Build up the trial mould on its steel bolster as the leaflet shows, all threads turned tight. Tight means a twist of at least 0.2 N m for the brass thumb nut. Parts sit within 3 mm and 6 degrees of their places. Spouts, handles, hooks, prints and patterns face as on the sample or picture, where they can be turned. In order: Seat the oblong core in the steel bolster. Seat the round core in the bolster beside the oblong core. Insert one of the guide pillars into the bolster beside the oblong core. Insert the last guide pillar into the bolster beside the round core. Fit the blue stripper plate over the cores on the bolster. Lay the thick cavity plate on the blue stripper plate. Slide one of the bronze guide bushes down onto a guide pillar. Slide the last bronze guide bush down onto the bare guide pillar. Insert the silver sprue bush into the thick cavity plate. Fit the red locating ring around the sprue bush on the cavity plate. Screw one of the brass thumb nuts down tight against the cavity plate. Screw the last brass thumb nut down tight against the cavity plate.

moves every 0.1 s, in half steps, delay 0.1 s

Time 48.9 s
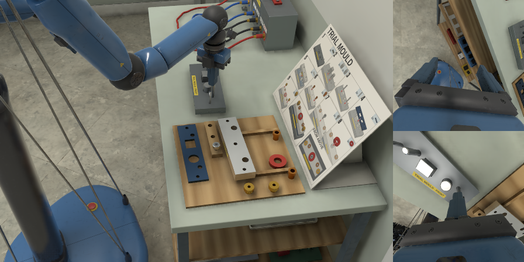C544 R513722535500600500586500449000e454671482 L407714569542587526582476448094e315642516

R498526498
R498532498
R498538496498500504500
R498540496
R496540496
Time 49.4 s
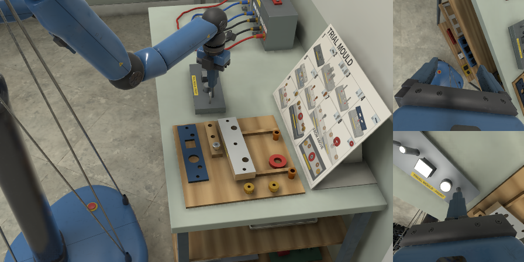C544 R513725535500600499586500449000e455670482 L407714569542587526582476448094e315643516

R497538494
hold
hold
R498528496
R498520496
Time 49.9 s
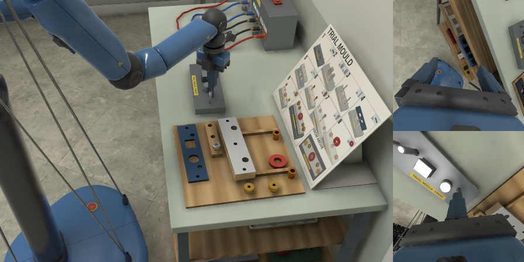C544 R513725535500600500586500449000e455670482 L406714569542587526582476448094e315643516

R500510498500500502500
R502504498
R502502498
hold
R500502498500500498500
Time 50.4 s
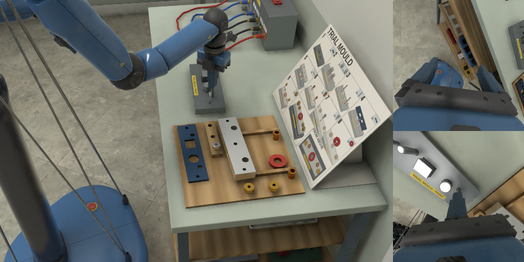C544 R513725535499600499586501449000e454671482 L407714569542587526582476448094e315643516

hold
hold
R500490498
R501478494502498498500
R496470479507490493500
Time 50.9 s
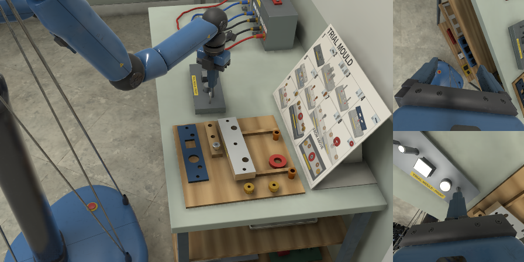C544 R513723535500600500586500449000e454671482 L407714569542587526582476448094e315643516

R489470456510480487500
R482480428510470485500
R477492405506462483540
R472506392502460486540
R470516388495460491540
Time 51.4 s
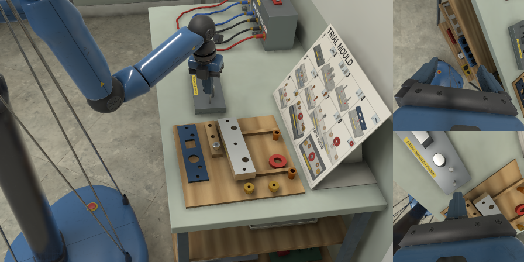C544 R509718517512599508596491472000e442678468 L407714569542587526582476448094e315643516

R471524386492462495540
R468530388490464499540
R468536392487466505540
R469540398487472511528
R473544416488480515500
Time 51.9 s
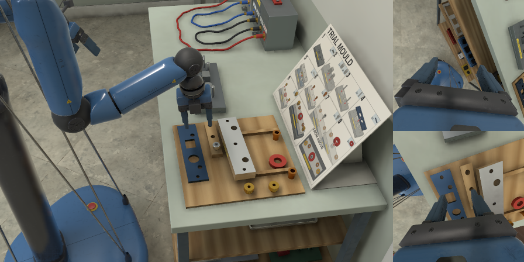C544 R499727484508600504599491509071e421681453 L407714569542587526582476448094e315643516

R479544439490486517500
R489536469495492511500
R497524490
R500514498
R500506500
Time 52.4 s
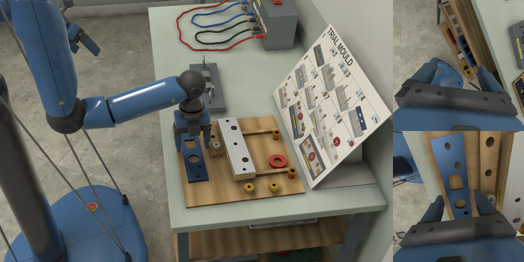C544 R497735475500600500599500516071e420681453 L407714569542587526582476448094e315643516

R500502500
hold
hold
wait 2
R498508502
R498516502
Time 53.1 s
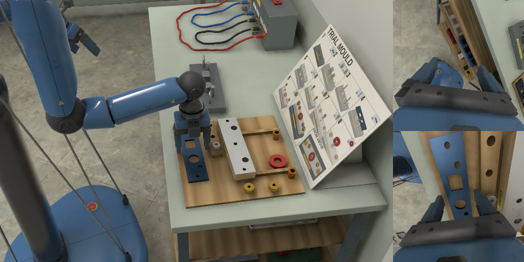C544 R497736475500600500599500516071e420681453 L407714569542587526582476448094e315643516

R498518500
R500516500
hold
R500502500
R500500500500500500460
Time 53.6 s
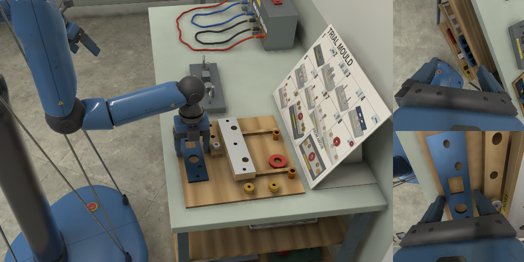C544 R496740475500600500599500516071e419681453 L407714569542587526582476448094e315643516

R500500500500500502460
R500500500500500500460
hold
R500500500500500500460
R500500500500500500490
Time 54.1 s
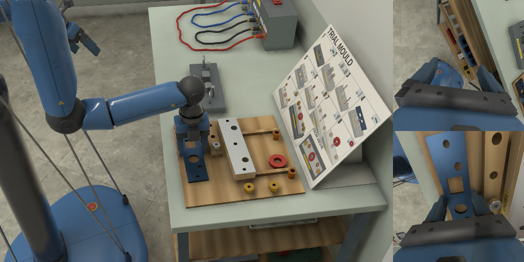C544 R496740475500600500599500516058e420681453 L407714569542587526582476448094e315643516

R500500500500500500490
R500500500500500500490
hold
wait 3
R502486504500498500500
R502472514
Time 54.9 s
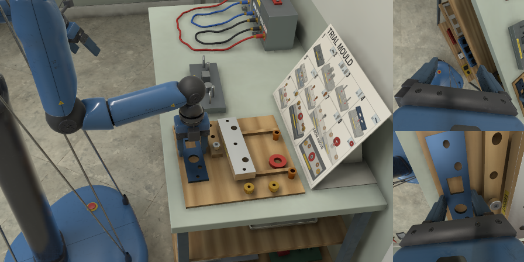C544 R496740475500600500599500516058e420681453 L407714569542587526582476448094e315643516

R509454543500496500500
R512442572500494500500
R517440597
R517446615500496500500
R518452623500498500500
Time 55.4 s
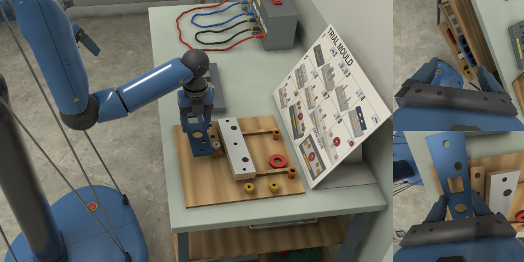C544 R499727493500600500598500520058e427681456 L407714569542587526582476448094e315643516

R520456623
R522462625502504500500
R522466627502506500500
R520470627502508500500
R520476625502510498500
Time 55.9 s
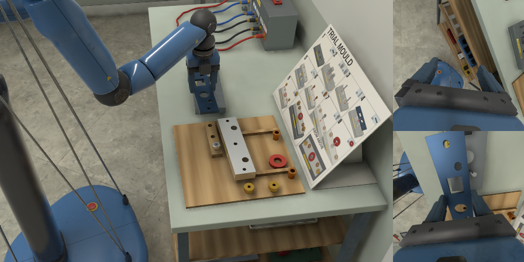C544 R505718527499600499599501517058e445676473 L407714569542587526582476448094e315643516

R519490615502512498500
R516502594500510500500
R509510559500506500500
R505514525
R501510506
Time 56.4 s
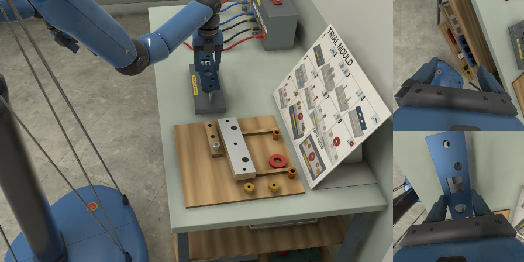C544 R509719551499600499600501509058e456666491 L407714570542587526582476449094e315643516

R500500502
R500496500
hold
hold
hold
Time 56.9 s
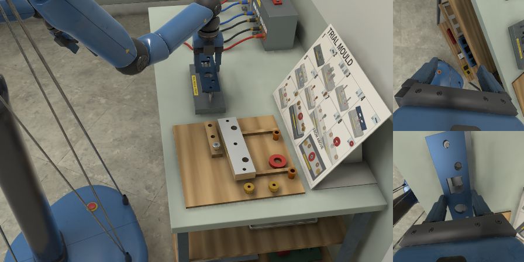C544 R509721551500600500600500509058e456666492 L407714569542587526582476448094e315643516

hold
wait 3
R498494500
hold
hold
hold
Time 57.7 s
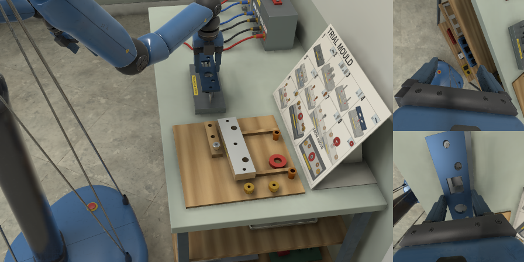C544 R509721552500600500600500509058e456666492 L407714569542587526582476448094e315643516

R498496500502502500500
R498498500
R498502500
R498504500
R498506500
R500506500
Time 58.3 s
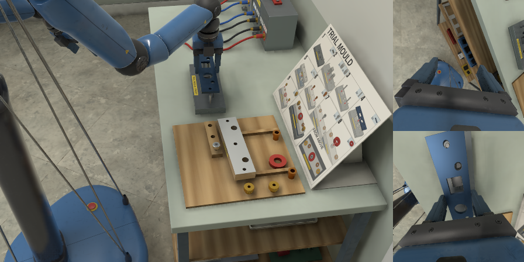C544 R509722552500600501600500508058e456666491 L407714569542587526582476448094e315643516

R500506500
R500504500
R498504500
R498506500
R498506500500500502500
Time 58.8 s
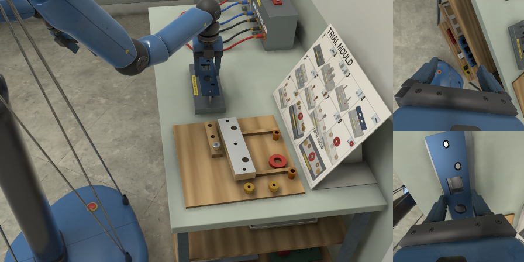C544 R509725552500600500600500508058e456666491 L407714569542587526582476448094e315643516

R498504500
R498504500
R498506500
R498506500
R498504500
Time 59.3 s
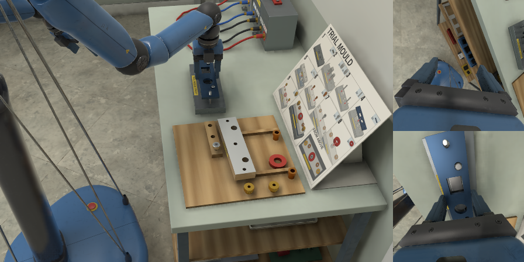C544 R509728552499600500600501508058e456666492 L407714569542587526582476448094e315643516

R498504500
R498506500
R498506500
R498506500
R500506500
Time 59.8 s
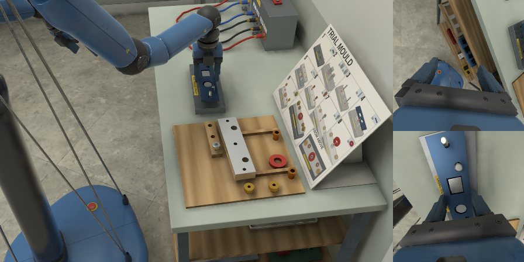C544 R509731552499600500600501508058e456666492 L407714569542587526582476448094e315643516

R498504500
R498504500
R498506498
R498506500
R500504500
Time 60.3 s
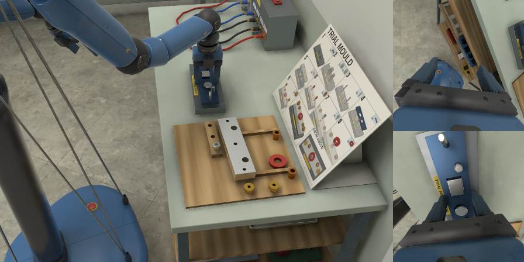C544 R509734552499600500600501508058e456666492 L407714569542587526582476448094e315643516

R500500500
hold
hold
R498500500500500500510
hold
hold
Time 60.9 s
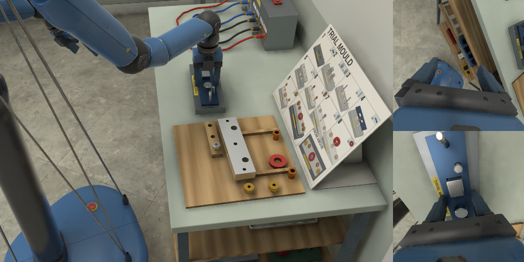C544 R509735552499600500600501508058e457665492 L407714569542587526582476448094e315643516

hold
hold
hold
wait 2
R500486498
R503470494502500498500
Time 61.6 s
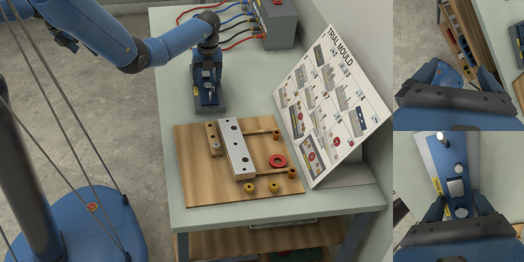C544 R508735552499600500600501508068e457665492 L407714569542587526582476448094e315643516

R508452483509498493500
R514438463514496485500
R522440432517496478500
R529450405519494474497
R533468389512492479500
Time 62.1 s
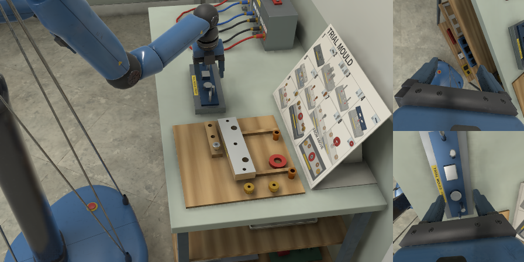C544 R512722544509599510599490510068e450673481 L407714569542587526582476448094e315643516

R536482381504494484500
R536494379497496488500
R534504379493498491500
R532510377488498497500
R530516375488500501500
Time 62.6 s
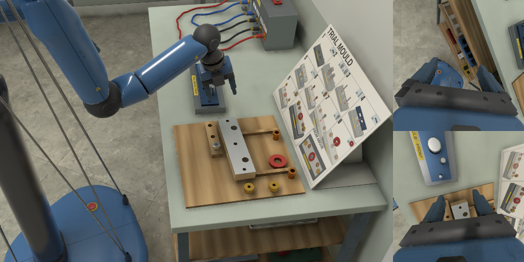C544 R521718511523596515596475514065e440679464 L407714569542587526582476448094e315643516

R528522376487500509500
R524526380484500518500
R520528398485500524500
R513528419489500527500
R508524451494500521500
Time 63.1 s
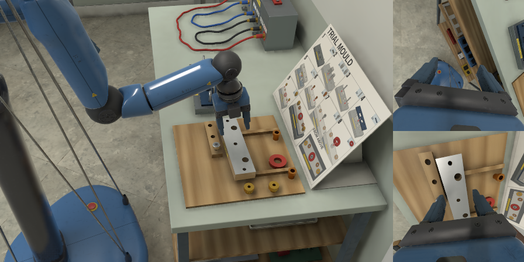C544 R527724480511599504598488517065e444679459 L407714569542587526582476448094e315643516

R505518476497500512500
R501510490497500506500
R498502496
hold
R500500500
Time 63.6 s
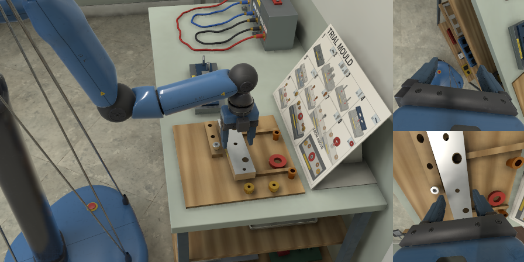C544 R529728472500600500598500518065e450677458 L407714569542587526582476448094e315643516

hold
hold
hold
hold
hold
R500508500
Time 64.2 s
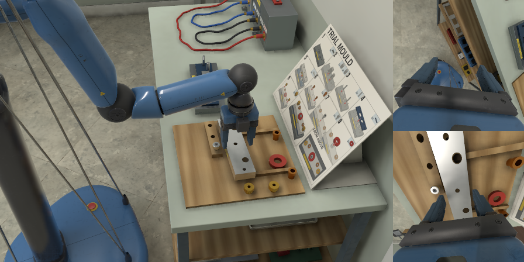C544 R529728472500600500598500518065e450677458 L407714569542587526582476448094e315643516

R500518500
R500524500
R500528500
R500524500
R498518500
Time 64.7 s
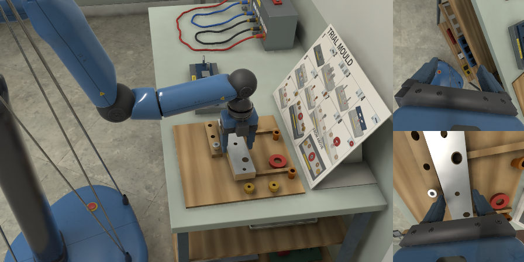C544 R529734472500600500598500518065e450677458 L407714569542587526582476448094e315643516

R500510500
hold
hold
R500498500500500500460
R500500500500500500460
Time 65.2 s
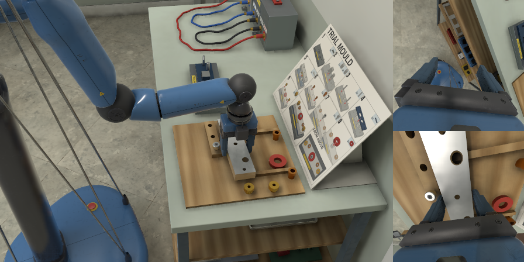C544 R529735472500600500598500518065e450677458 L407714569542587526582476448094e315643516

R500500500500500500460
R500500500500500500460
R500500500500500500490
R500500500500500500490
R500500500500500500490
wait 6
R500500502
hold
hold
R500488502
R500474504
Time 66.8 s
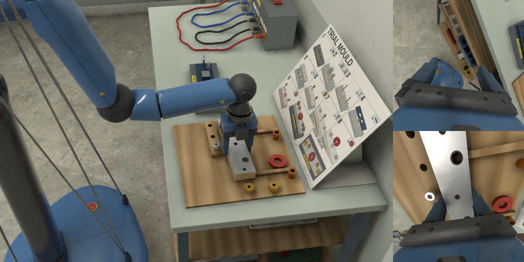C544 R528735472500600500598500518058e450677458 L407714569542587526582476448094e315643516

R498448518
R492430539
R482424568
R476432592
R474448608
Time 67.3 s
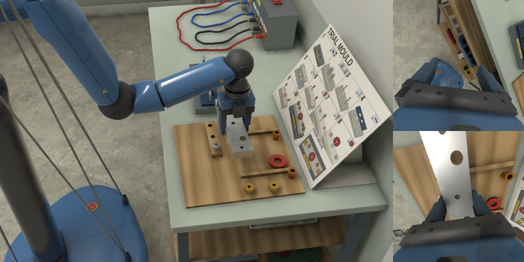C544 R526721483500600500598500517058e450677461 L407714569542587526582476448094e315643516

R471462613500502500500
R471470615
R471476615502502500500
R471482615502504500500
R469488617502504500500
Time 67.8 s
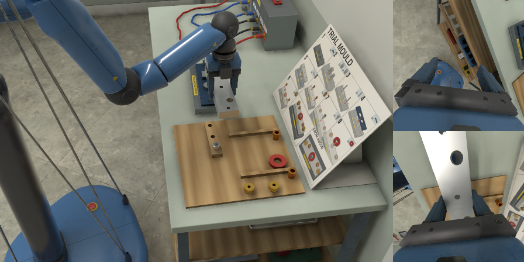C544 R518713514500600499599500515058e452674471 L407714569542587526582476448094e315643516

R469494617502504500500
R471502615502506500500
R474512602502506500500
R479518580502506500500
R486518549
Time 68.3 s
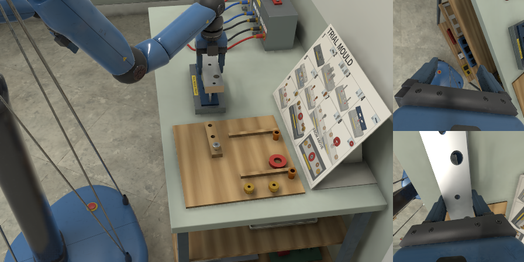C544 R510716544500600499599500510058e455669486 L407714569542587526582476449094e315643516

R496514522
R499508506
R500502502
hold
hold
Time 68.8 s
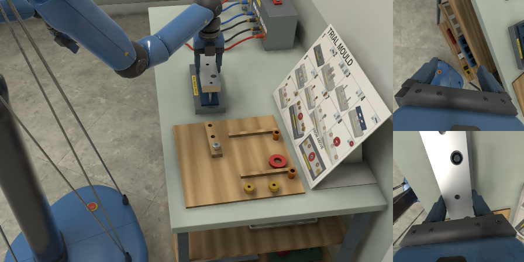C544 R509720549500600500600500509058e456667490 L407714569542587526582476448094e315643516

hold
hold
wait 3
R498494498
hold
hold
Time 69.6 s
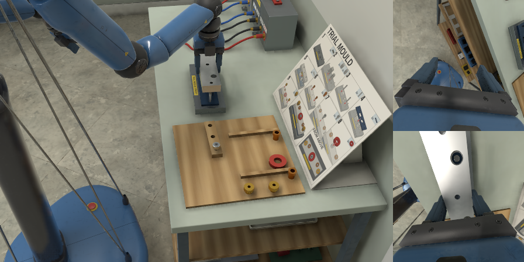C544 R509720548500600500600500509058e456667490 L407714569542587526582476448094e315643516

hold
R498494500502502500500
R496496500
R496500500
R498504500
R500504500
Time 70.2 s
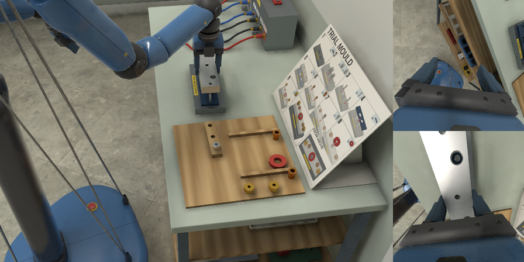C544 R509721548500600500600500508058e455667489 L407714569542587526582476448094e315643516

R500504500
R498504500
R498506500
R498506500
R500504500
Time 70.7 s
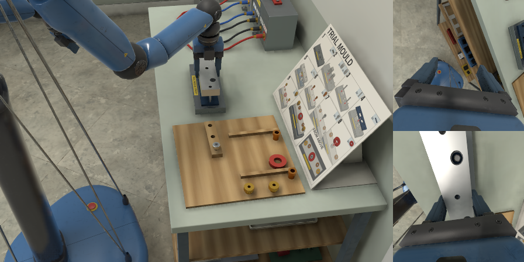C544 R509724548499600500600500508058e455667489 L407714569542587526582476448094e315643516

R500504500
R498504500
R498506500
R498506500
R500504500
